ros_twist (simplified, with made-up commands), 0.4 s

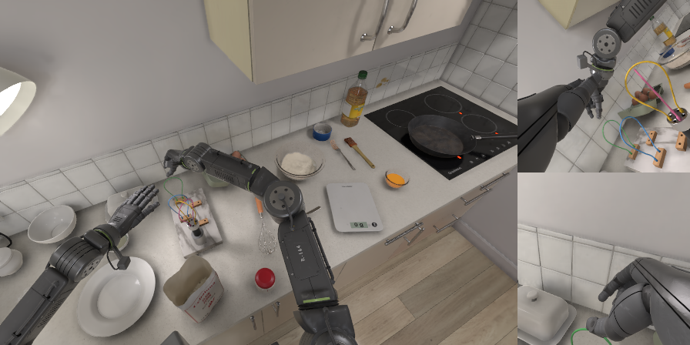R 752 -55 197, 17 57 -81, 98 -5 17, 13, tips 12 22 105, 13 57 105, 5 37 62, -8 34 55, -18 33 50. L 558 36 229, 34 -34 -88, -62 63 -48, 25, tips 47 -87 62, 23 -121 81, 3 -129 86, -15 -122 82, -33 -100 75. Base. Camera 78 -89 836, 60 -28 -75, -46 -89 -4

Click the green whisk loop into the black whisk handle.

right_twist: {linear: {x: -0.001, y: 0.000, z: 0.001}, angular: {x: 0.00, y: 0.00, z: 0.00}}
right_gripper: {position: 0.013}
right_thumb: {thumb_x: 0.000, thumb_y: 0.000, thumb_z: 0.000}
right_index: {index_x: 0.000, index_y: 0.000, index_z: 0.000}
right_middle: {middle_x: 0.000, middle_y: 0.000, middle_z: 0.000}
right_ring: {ring_x: 0.000, ring_y: 0.000, ring_z: 0.000}
right_little: {little_x: 0.000, little_y: 0.000, little_z: 0.000}
left_twist: {linear: {x: -0.002, y: 0.025, z: -0.007}, angular: {x: 0.00, y: 0.00, z: 0.00}}
left_gripper: {position: 0.025}
left_thumb: {thumb_x: 0.000, thumb_y: 0.000, thumb_z: 0.000}
left_index: {index_x: 0.000, index_y: 0.000, index_z: 0.000}
left_middle: {middle_x: 0.000, middle_y: 0.000, middle_z: 0.000}
left_ring: {ring_x: 0.000, ring_y: 0.000, ring_z: 0.000}
left_little: {little_x: 0.000, little_y: 0.000, little_z: 0.000}
cmd_vel: {linear: {x: 0.000, y: 0.000}, angular: {z: 0.000}}
